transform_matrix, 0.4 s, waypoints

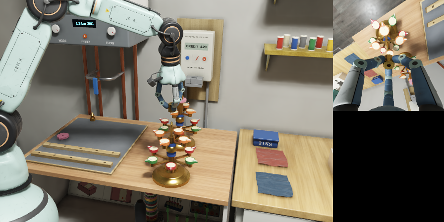R 287 -430 289, 12 -2 -99, 85 52 9, 19, tips 0 -17 146, 15 9 147, -16 9 146. Base. Camera -695 -660 676, 90 23 -38, 25 -97 0
matrix: -0.514 0.850 0.118 0.287 0.855 0.519 -0.016 -0.430 -0.075 0.093 -0.993 0.289; gripper: 0.019; thumb: 0.000 -0.017 0.146; index: 0.015 0.009 0.147; middle: -0.016 0.009 0.146
base: 0.000 0.000 0.000

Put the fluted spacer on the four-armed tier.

matrix: -0.523 0.849 0.075 0.286 0.852 0.524 0.010 -0.430 -0.030 0.069 -0.997 0.251; gripper: 0.004; thumb: 0.000 -0.001 0.139; index: -0.005 -0.003 0.135; middle: 0.002 -0.001 0.136
